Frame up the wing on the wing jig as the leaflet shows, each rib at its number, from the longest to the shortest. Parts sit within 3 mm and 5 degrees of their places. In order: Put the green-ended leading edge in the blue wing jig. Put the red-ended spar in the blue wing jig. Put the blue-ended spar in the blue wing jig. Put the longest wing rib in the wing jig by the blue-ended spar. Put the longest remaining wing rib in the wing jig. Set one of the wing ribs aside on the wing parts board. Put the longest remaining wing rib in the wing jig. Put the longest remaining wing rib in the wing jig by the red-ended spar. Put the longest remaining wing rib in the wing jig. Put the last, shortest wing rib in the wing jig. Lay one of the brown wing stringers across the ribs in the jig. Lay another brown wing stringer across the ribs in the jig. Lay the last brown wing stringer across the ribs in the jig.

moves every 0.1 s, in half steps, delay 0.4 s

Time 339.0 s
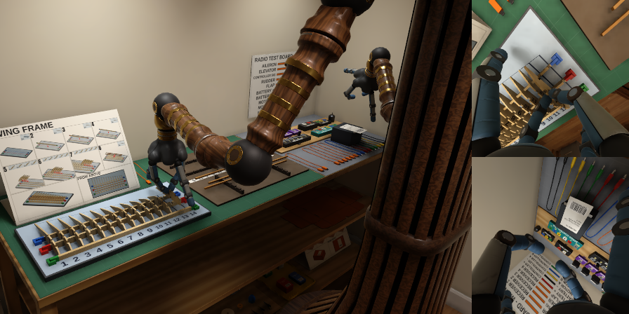C524 R649616723499577564406522472037t500471663i646500657m500528663r354500658e651610585 L450658548500600500573500568000t500509677i616500677m500492678r373500673e511592464

hold
hold
L504500501
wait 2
L502502502499504504500
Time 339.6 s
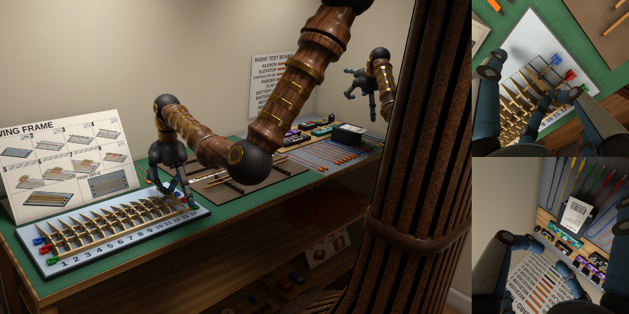C524 R649616723499577564406522472037t500471663i646500657m500528663r354500658e651610585 L450658548500600500573500568000t500509677i616500677m500492678r373500673e511592464

L502508502496506509500
L504512499
L502514500
L502512500
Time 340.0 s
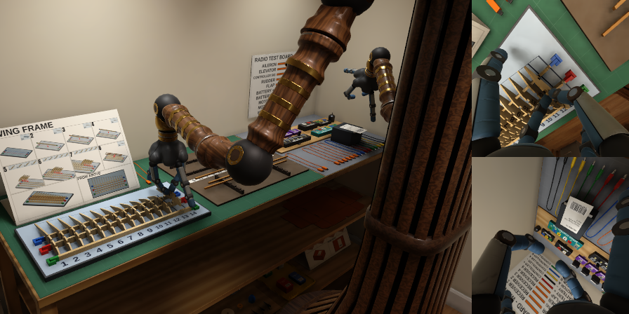C524 R649616723499577564406522472037t500471663i646500657m500528663r354500658e651610585 L451659548499600499574501567000t500509677i616500677m500492678r373500673e512592464

L502508500
L502504502
L502502502
L502502498
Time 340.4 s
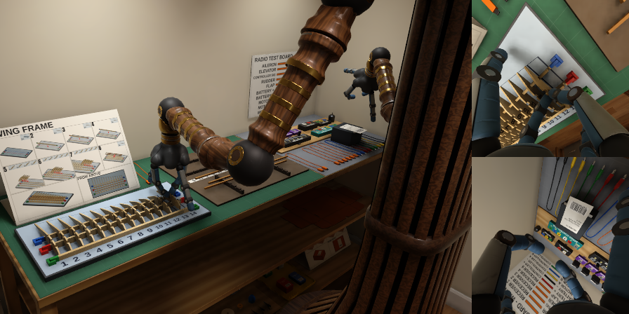C524 R649616723499577564406522472037t500471663i646500657m500528663r354500658e651610585 L451662548496600497575504566000t500509677i616500677m500492678r373500673e512593464

L501504496
L502504498
L502504500
L502504500
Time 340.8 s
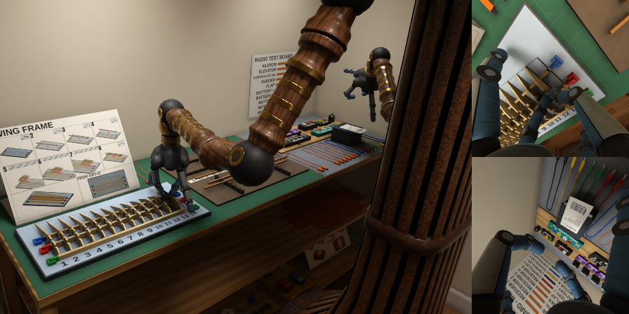C524 R649616723499577564406522472037t500471663i646500657m500528663r354500658e651610585 L451663548496600498575504566000t500509677i616500677m500492678r373500673e513593464

L502504500
hold
L504496499
Li499500500m499540465r498500498
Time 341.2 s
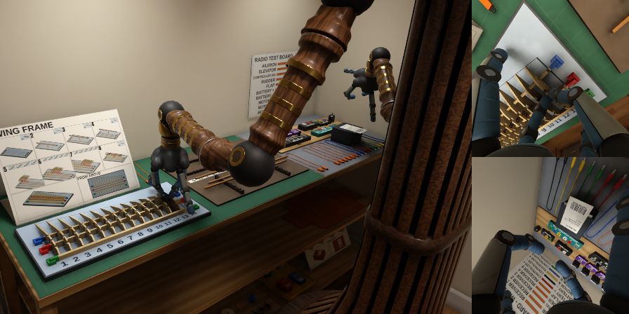C524 R649616723499577564406522472037t500471663i646500657m500528663r354500658e651610585 L451664548496600498575504566000t500509677i616500677m500492678r373500673e513593464

hold
hold
Lt500484490m500523485r497500498
Lt500501500i501500500m500501500r497500498
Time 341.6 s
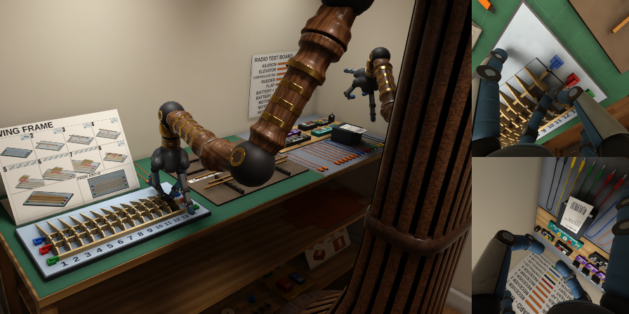C524 R649616723499577564406522472037t500471663i646500657m500528663r354500658e651610585 L451664548496600498575504566000t500509677i616500677m500492678r373500673e513593464

Lm500499500
Lt500501499m500499499
Lt500501499m500498499
Lt500502499i502500499m500497499r494500497
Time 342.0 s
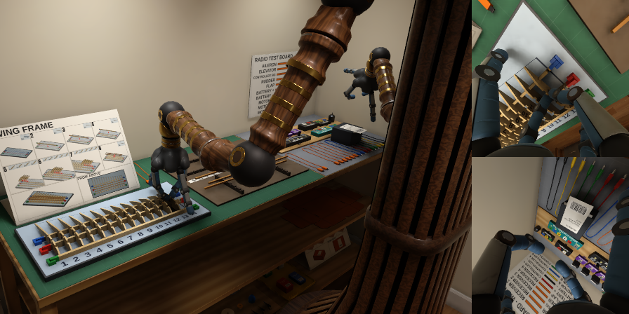C524 R649616723499577564406522472037t500471663i646500657m500528663r354500658e651610585 L451664548496600498575504566000t500510678i615500677m500492678r377500675e513593464

hold
hold
L500496498t500501501i514500492m500498501r489500492
L500492498i517500490m500498501r487500490
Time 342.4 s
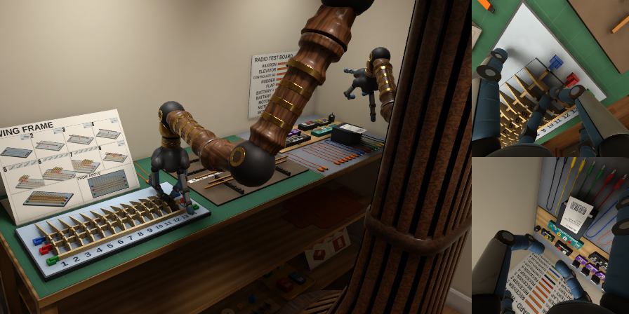C524 R649616723499577564406522472037t500471663i646500657m500528663r354500658e651610585 L451664548496600498575504566003t500512678i616500677m500489678r377500675e513593464

L502488500t500501501i517500490r487500490
L502482500t500501501i515500489r489500491e491494496
L502476500i512500491m500499501r492500494
L502472500i509500493
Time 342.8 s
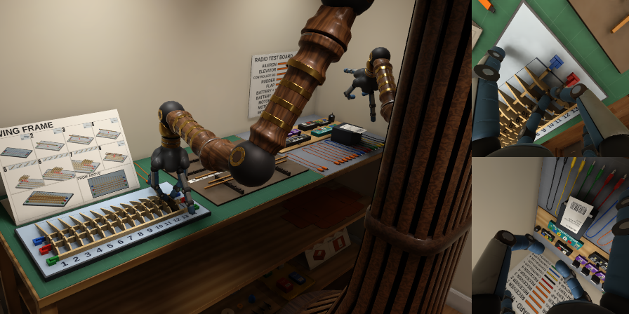C524 R649616723499577564406522472037t500471663i646500657m500528663r354500658e651610585 L451664548496600498575504566007t500514678i628500671m500487678r366500667e513593464

L507468513
L512464536
L520472565i501500499e473500543
L530486592i502500498e469502562
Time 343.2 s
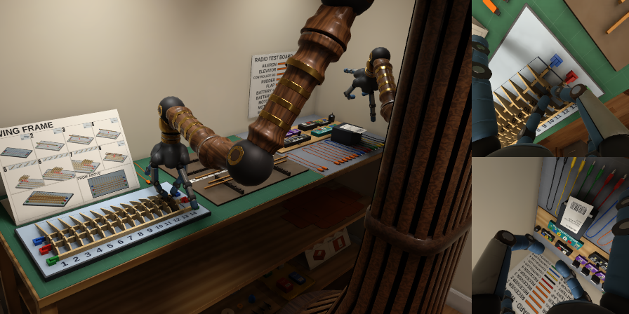C524 R649616723499577564406522472037t500471663i646500657m500528663r354500658e651610585 L451659548496600498575504566010t500515679i644500659m500485679r355500658e512592463

L534494607e470502576
L537498613502500500500e451484574
L538498615e431466566
L536496615504500499500e424456572
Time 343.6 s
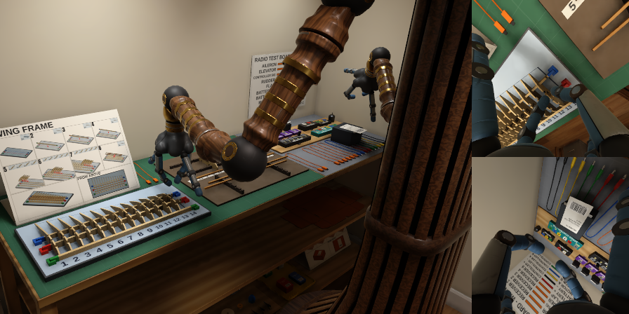C524 R649616723499577564406522472037t500471663i646500657m500528663r354500658e651610585 L455654562497600497575504566010t500515679i644500659m500485679r354500658e507592472

L534498617503500497500e428450583
L534498617503500497500e451460595
L536496617i503500497e475474602
L538496619506500499500e491480606
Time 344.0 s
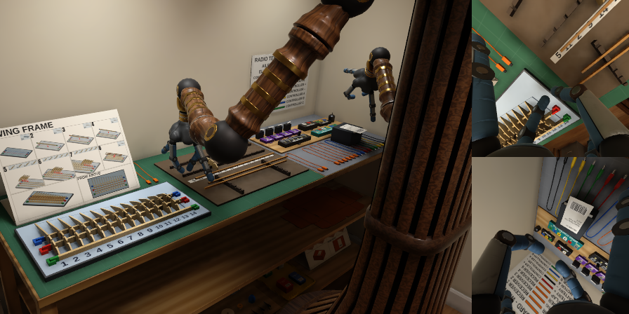C524 R649616723499577564406522472037t500471663i646500657m500528663r354500658e651610585 L463654587498600497575504566010t500515679i644500660m500485679r354500658e493586489

L536498617e501482608
L531504606504500499500e512486602
L525510587e515486585
L516522554e512490555
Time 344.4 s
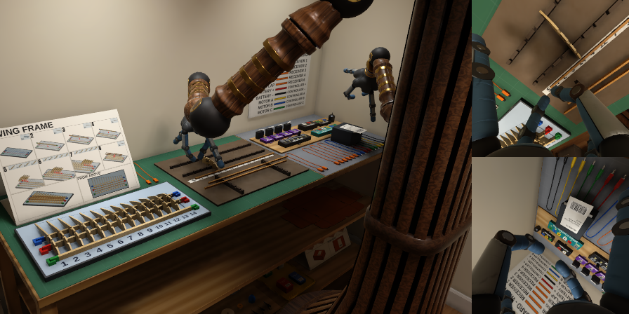C524 R649616723499577564406522472037t500471663i646500657m500528663r354500658e651610585 L471654614500600498575502567010t500515679i644500660m500485679r354500658e486579512

L506528525
L499522506
L498512498
hold
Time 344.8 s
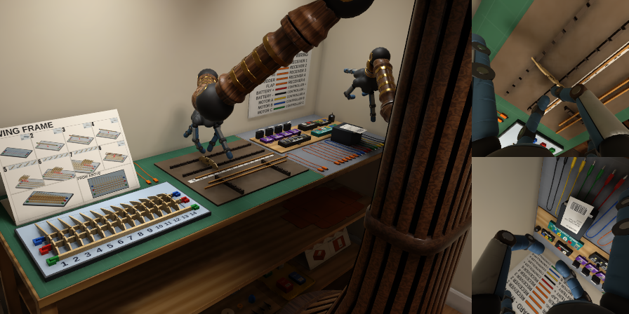C524 R649616723499577564406522472037t500471663i646500657m500528663r354500658e651610585 L477657633500600498575501567010t500515679i644500660m500485679r354500658e488576531

hold
hold
hold
hold
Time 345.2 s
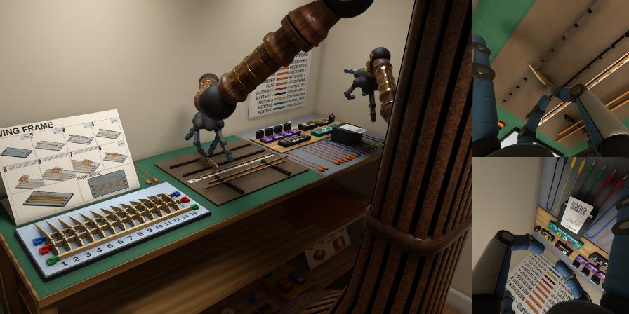C524 R649616723499577564406522472037t500471663i646500657m500528663r354500658e651610585 L477660634500600499575500567010t500515679i644500660m500485679r354500658e490577532

L499500496
L499500494
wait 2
L502500498
L504508499
L504518499
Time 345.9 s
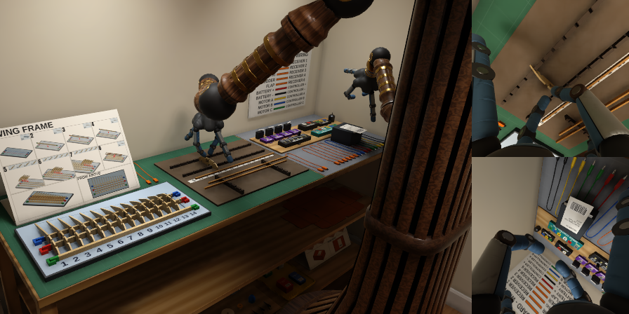C524 R649616723499577564406522472037t500471663i646500657m500528663r354500658e651610585 L476660634500600500575500567010t500515679i644500660m500485679r354500658e490577531

L504520499
L502518500
L502514498
L502508498
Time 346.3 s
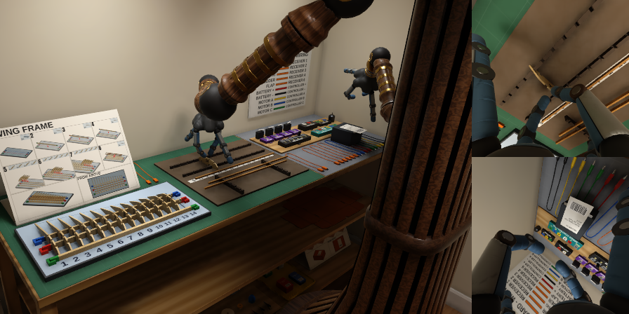C524 R649616723499577564406522472037t500471663i646500657m500528663r354500658e651610585 L477662634500600499575500567010t500515679i644500660m500485679r354500658e490577532

L500502498
L500500498
hold
hold
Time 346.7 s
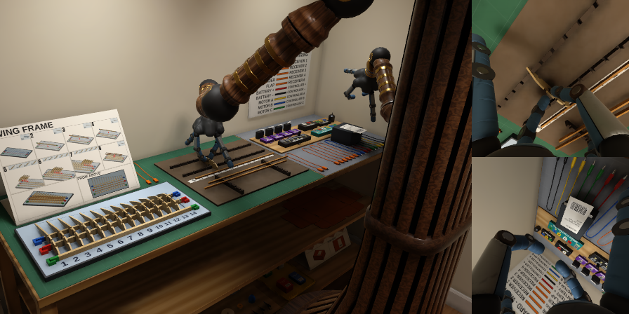C524 R649616723499577564406522472037t500471663i646500657m500528663r354500658e651610585 L477666634500600499575500567010t500515679i644500660m500485679r354500658e492578532

Lt500497500i502500498m500503500
Lt500495500m500506500
Lt500495500
Lt500494500i503500497m500506500
Lt500495497i503500497m500509495
Lt500483488i500500499m500526481r503500503
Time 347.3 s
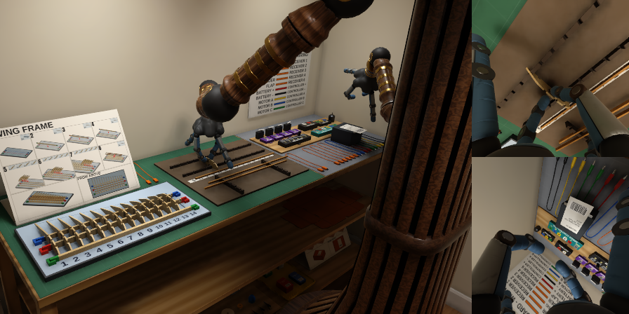C524 R649616723499577564406522472037t500471663i646500657m500528663r354500658e651610585 L477666634500600500575500567008t500513679i643500660m500486679r354500658e492578532

L500496498t500473478i497500503m500540465r507500506
L500484498t500470476i494500505m500542462r509500507
L501470496i493500505r510500508
L500450492t500471478i493500505r507500505e484488491
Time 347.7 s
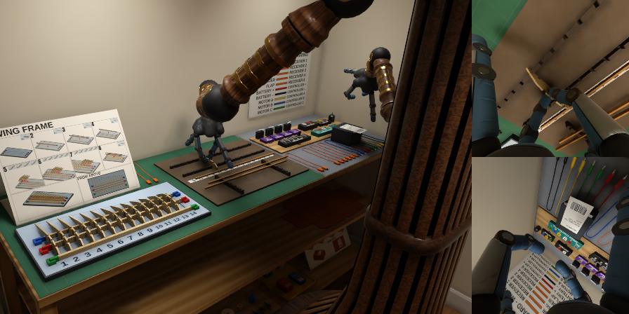C524 R649616723499577564406522472037t500471663i646500657m500528663r354500658e651610585 L477666634500600500575500567000t500510679i642500661m500490680r354500658e492578532

L496436482i494500504r504500502e478486482
L486442446i494500504r502500502e481500449
L480458408i494500504r505500503e488518417
L473478387i494500503r507500504e499526402
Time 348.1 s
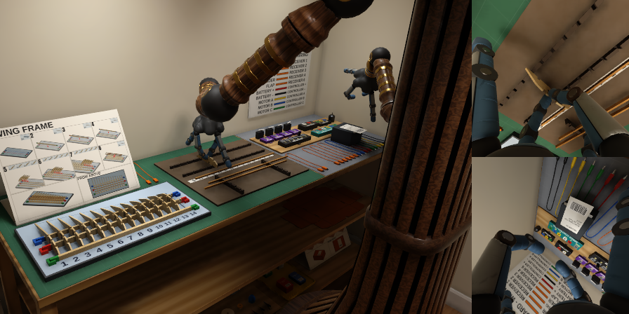C524 R649616723499577564406522472037t500471663i646500657m500528663r354500658e651610585 L477662634500600500575500567000t500508677i634500667m500492678r367500669e490577530

L470494382498498498500e509526400
L471500379i497500501r505500502e526532404
L471502379i495500503r504500502e533530407
L472502381498498498500i494500503r505500502e529522408
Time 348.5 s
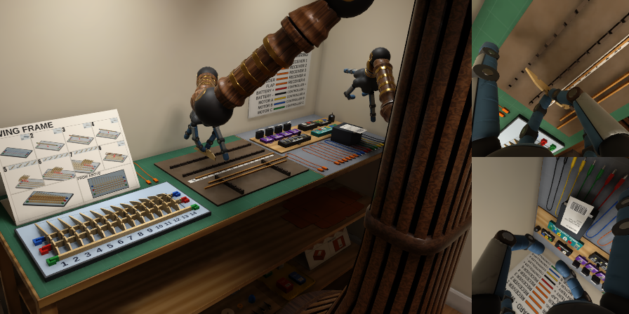C524 R649616723499577564406522472037t500471663i646500657m500528663r354500658e651610585 L474651620499600501575500567000t500508678i627500672m500492678r372500671e488581513

L472500381r505500502e525514408
L471500379e509494404
L471500377i497500501r503500501e485464393
L471504379e488462398
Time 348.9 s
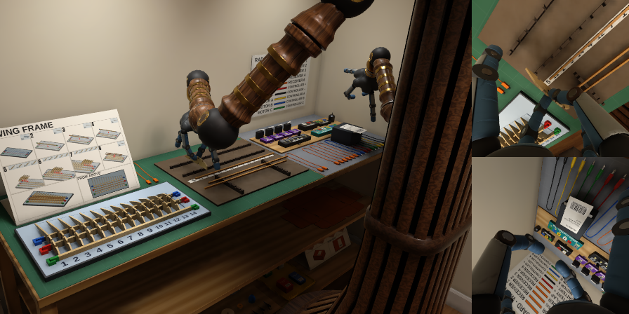C524 R649616723499577564406522472037t500471663i646500657m500528663r354500658e651610585 L467650595500600501574500567000t500508678i622500674m500492678r379500675e494587491

L474512391498498498500e511480418
L481520416e518492443
L489530451
L497534478
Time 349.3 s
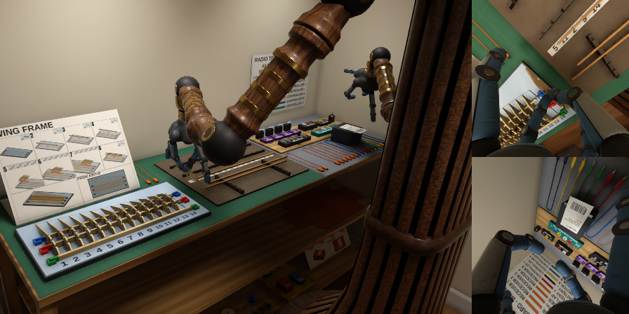C524 R649616723499577564406522472037t500471663i646500657m500528663r354500658e651610585 L460650569499600501574500568000t500508678i617500677m500492678r384500677e496583467

L501524494
L502512498
hold
hold
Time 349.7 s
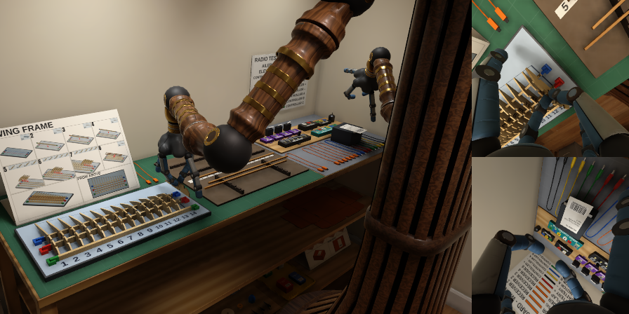C524 R649616723499577564406522472037t500471663i646500657m500528663r354500658e651610585 L457656554500600500573500568000t500508678i616500677m500492678r384500677e500583458

hold
hold
hold
L502498502
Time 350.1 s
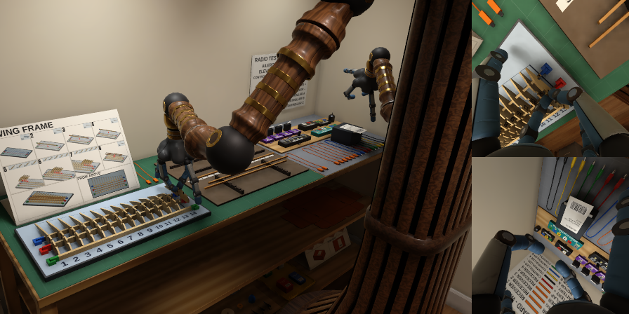C524 R649616723499577564406522472037t500471663i646500657m500528663r354500658e651610585 L457658553500600500573500568000t500508678i616500677m500492678r384500677e500583459

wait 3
L502506502497504503500
L502514502493506506500
L502516502495504505500
L502516500
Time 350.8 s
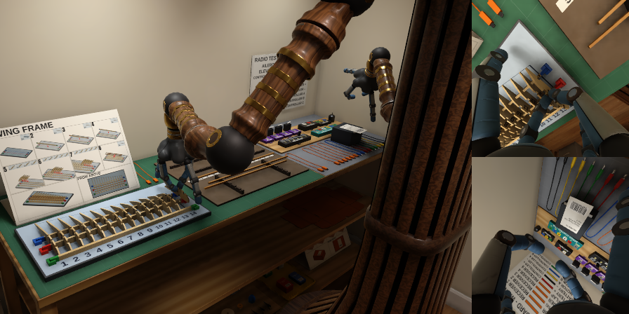C524 R649616723499577564406522472037t500471663i646500657m500528663r354500658e651610585 L457658553500600500573500568000t500508678i616500677m500492678r384500677e500583459

L504512499
L504508499
L502504500
L502502502
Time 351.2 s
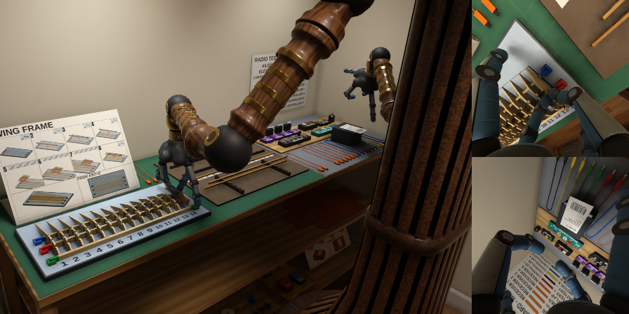C524 R649616723499577564406522472037t500471663i646500657m500528663r354500658e651610585 L457662554497600496575504566000t500508678i616500677m500492678r384500677e499584460

L502502498
L501504494
L502504498
L502504502
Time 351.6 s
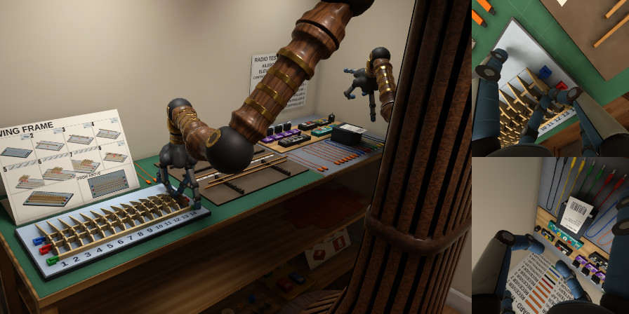C524 R649616723499577564406522472037t500471663i646500657m500528663r354500658e651610585 L457664554497600496575504566000t500508678i616500677m500492678r384500677e500584461

L502504502
L502504500
L502498500e494496501
L502496500e494496499
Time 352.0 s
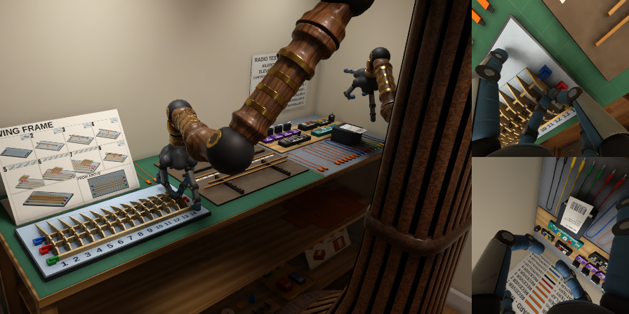C524 R649616723499577564406522472037t500471663i646500657m500528663r354500658e651610585 L457665554497600496575504566000t500508678i616500677m500492678r384500677e500584461

Le496498501
hold
hold
Lt500485490m500524484
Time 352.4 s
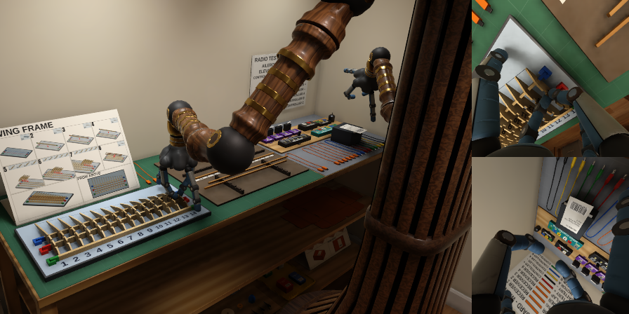C524 R649616723499577564406522472037t500471663i646500657m500528663r354500658e651610585 L457665554497600496575504566000t500508678i616500677m500492678r384500677e500584461

Lt500501500m500501500
Lm500499500
Lt500501500m500498500
L502498500t500501499m500498499
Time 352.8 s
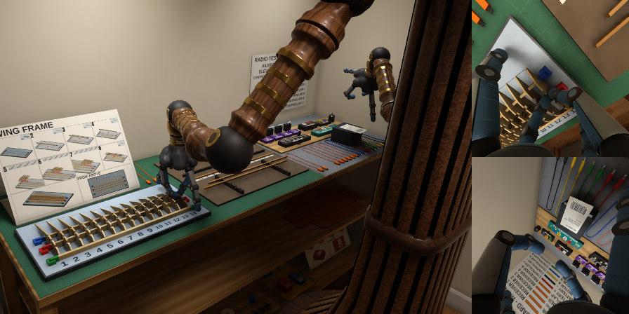C524 R649616723499577564406522472037t500471663i646500657m500528663r354500658e651610585 L457665554497600496575504566000t500508678i616500677m500492678r384500677e500584461

Lt500502499m500498499
Lt500502499m500498499
hold
L502496500t500501501i514500493m500498501r486500493
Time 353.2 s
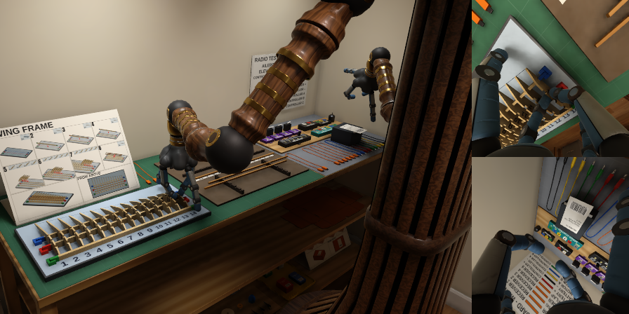C524 R649616723499577564406522472037t500471663i646500657m500528663r354500658e651610585 L457665554497600496575504566002t500511678i616500677m500489679r384500677e500584461

L502492500t500501501i517500491m500498501r479500489
L502486498t500501501i520500487r480500488
L502482498i516500489r485500489
L502478500i513500490r490500492
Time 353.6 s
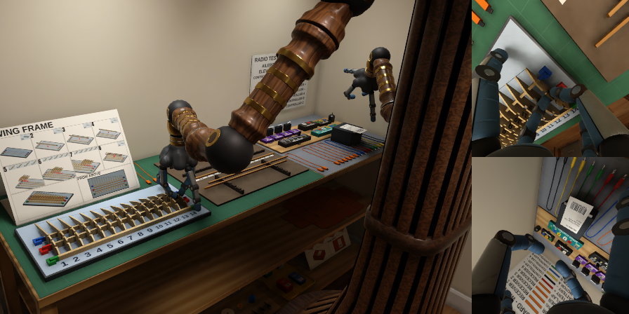C524 R649616723499577564406522472037t500471663i646500657m500528663r354500658e651610585 L457665554497600496575504566006t500513678i618500676m500487678r382500676e500584461

L502472500i509500493r488500490
L512466508t500501500r490500491
L528462523r495500496e490498512
L551468544500508502500i501500499e491502523
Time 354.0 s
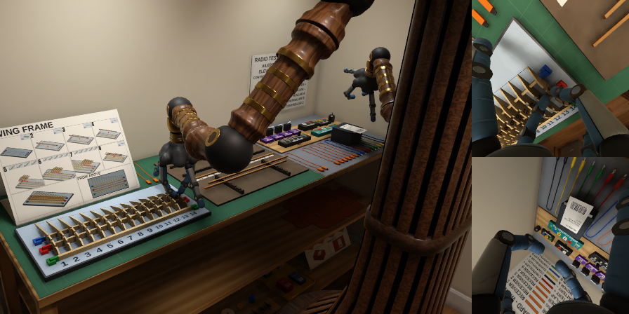C524 R649616723499577564406522472037t500471663i646500657m500528663r354500658e651610585 L457661554497600497575504566008t500514678i641500662m500486679r363500665e499583460

L571482562502522502500i501500499e490506531
L581492572505536503500e487504534
L579496569505546505500e483498533
L573496564506550507500e478492531
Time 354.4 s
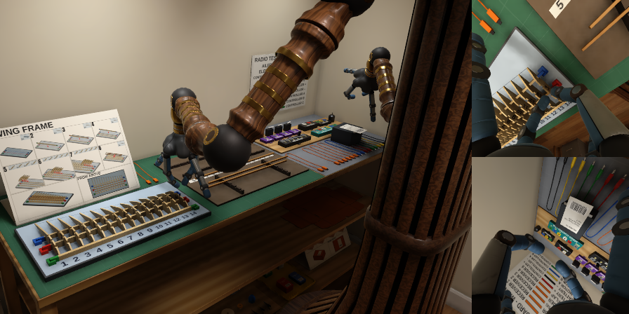C524 R649616723499577564406522472037t500471663i646500657m500528663r354500658e651610585 L463654559497600497576505564009t500515678i645500658m500486679r354500658e498583462

L570498558506552507500e474490530
L565498555506552507500e472488533
L563498552506552509500e473488535
L560498550504552509500e472486539
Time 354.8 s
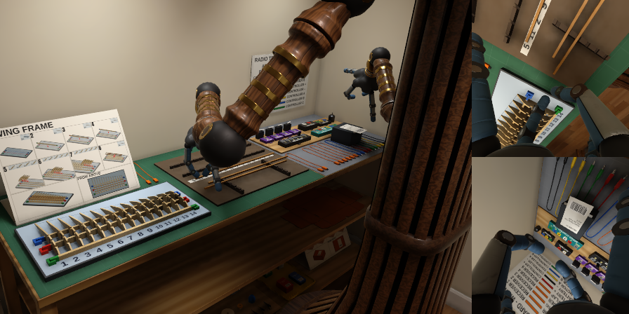C524 R649616723499577564406522472037t500471663i646500657m500528663r354500658e651610585 L479653574492600502593506537009t500515678i646500658m500486679r354500658e494583469

L558498551504552509500e473486545
L560498550503552512500e474486551
L563498552503550512500e474486559
L563498554503550512500e476484567
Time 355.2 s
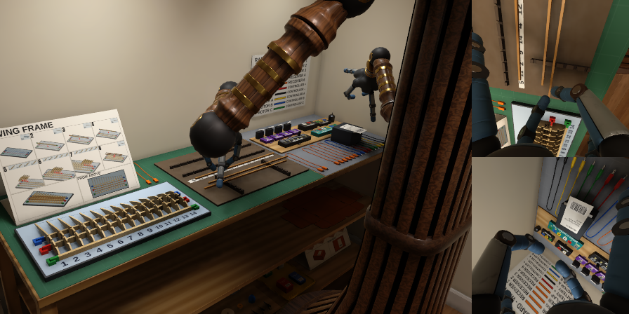C524 R649616723499577564406522472037t500471663i646500657m500528663r354500658e651610585 L493653587488599509599513497009t500515678i646500658m500486679r354500658e488580477

L566498557501550514500
L573498562501550514500
L581496570501548516500e497492599
L581498570501538512500e508498603
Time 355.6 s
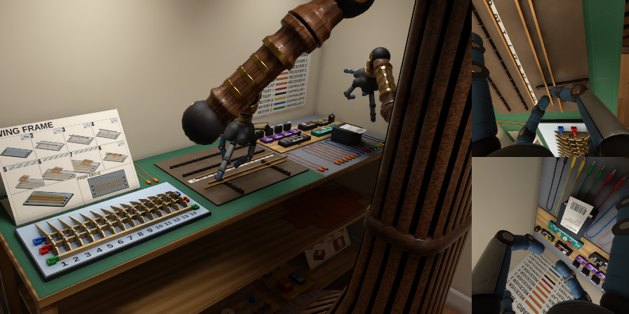C524 R649616723499577564406522472037t500471663i646500657m500528663r354500658e651610585 L506653599484597516589522460009t500515678i646500658m500486679r354500658e482577490

L576504565499522506500e524510591
L560512550500510502500e531516567
L537520531e527514537
L518522515e518510515
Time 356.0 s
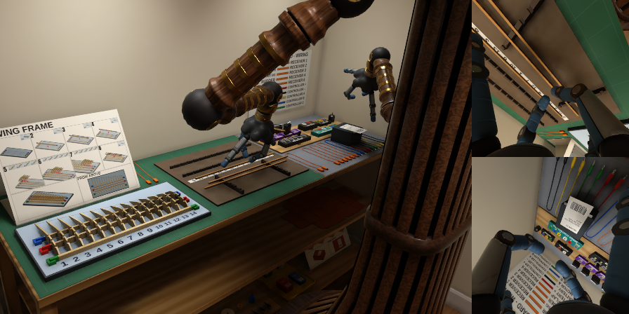C524 R649616723499577564406522472037t500471663i646500657m500528663r354500658e651610585 L523652614479595522567530432009t500515678i646500658m500486679r354500658e482575511

L505516503
L500508498
hold
hold
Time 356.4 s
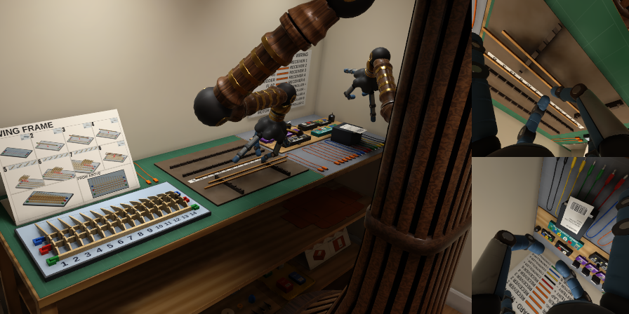C524 R649616723499577564406522472037t500471663i646500657m500528663r354500658e651610585 L532657623479595522563530429009t500515678i646500658m500486679r354500658e488578522

hold
hold
hold
L499498496
hold
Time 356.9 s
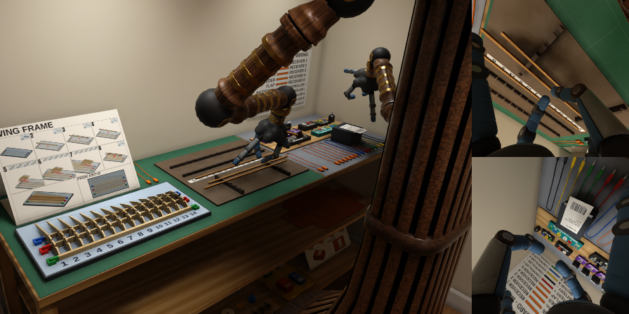C524 R649616723499577564406522472037t500471663i646500657m500528663r354500658e651610585 L532658623479595523564531429009t500515678i646500658m500486679r354500658e488579521

L499500496
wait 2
L500506498
L500516498498500498500
L502524498495502495500
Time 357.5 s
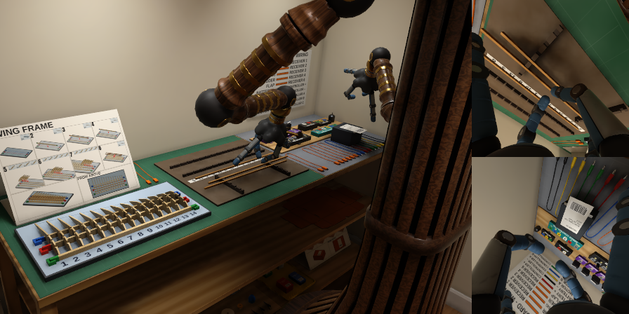C524 R649616723499577564406522472037t500471663i646500657m500528663r354500658e651610585 L532658622479595523564531429009t500515678i646500658m500486679r354500658e488579521

L502528500494502493500
L500526498495500495500
L500520498
L500518498500502498500
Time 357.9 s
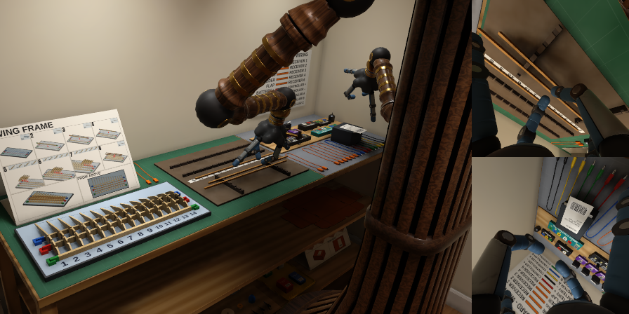C524 R649616723499577564406522472037t500471663i646500657m500528663r354500658e651610585 L532660622480596521564529429009t500515678i646500658m500486679r354500658e489579521

L500518498e501500506
L500516498500500500500e499500506
L500510498
hold
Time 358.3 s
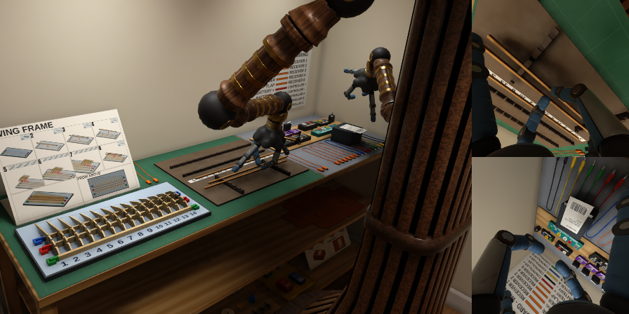C524 R649616723499577564406522472037t500471663i646500657m500528663r354500658e651610585 L532666622484597518564525427009t500515678i646500658m500486679r354500658e490581522

hold
hold
Lt500496500m500505500
hold
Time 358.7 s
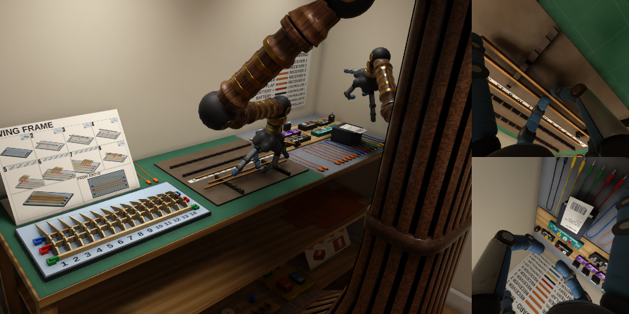C524 R649616723499577564406522472037t500471663i646500657m500528663r354500658e651610585 L532669622484597518564524427009t500515678i646500658m500486679r354500658e490581522

Lt500496500m500505500
Lt500500499m500502499
Lt500489493i497500503m500518488r503500502
Lt500478484i493500506m500534474r506500505
Lt500470477m500542463r508500506
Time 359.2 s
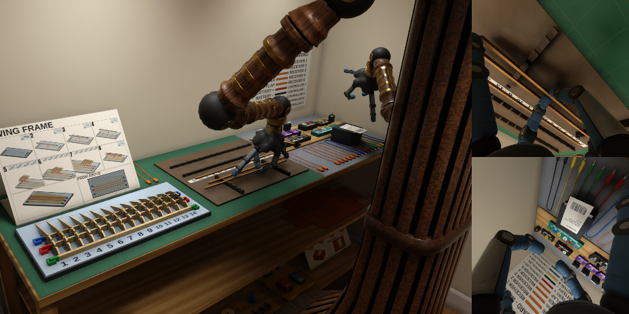C524 R649616723499577564406522472037t500471663i646500657m500528663r354500658e651610585 L532669622484597518564524427004t500512679i646500658m500488680r354500658e490581522

Li492500506m500540465r508500506
Li492500506r508500506
Lt500472479i492500506r508500505
L502492498i492500505r508500505
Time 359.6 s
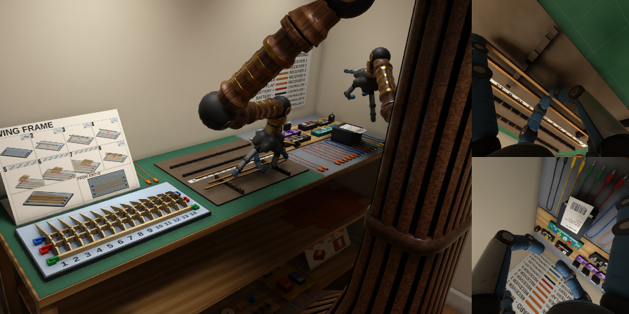C524 R649616723499577564406522472037t500471663i646500657m500528663r354500658e651610585 L532669622484597518564524427000t500510677i641500662m500492677r359500662e490581522

L502480498i492500505r508500505
L500462492i492500505r508500505
L497444486i492500505r508500505
L481442469e470478476
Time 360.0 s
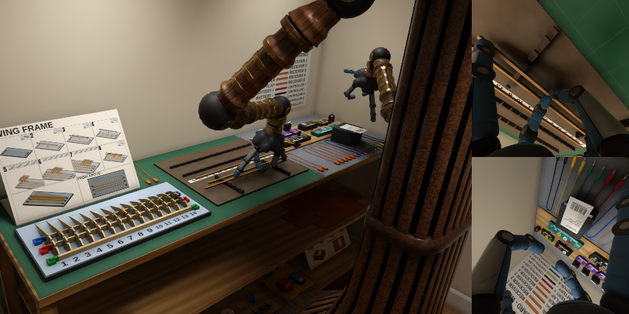C524 R649616723499577564406522472037t500471663i646500657m500528663r354500658e651610585 L532669622484597518564524427000t500510677i633500668m500492677r368500668e490581522

L453452443e455470446
L429470421498500498500i492500505r508500505e449466419
L417488410495500497500e452464404
L410498407495498495500e457458399
